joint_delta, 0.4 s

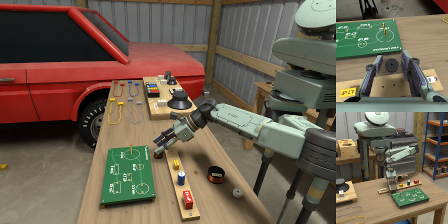R joints -68 105 85 144 127 67 -83, 698 -53 50, 76 -10 -65, -13 -99 0, 47. Torso joints 592. Base. Camera 789 582 512, -17 -88 -44, -98 17 3

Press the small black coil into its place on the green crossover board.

R507487538506545499483500 B500500500
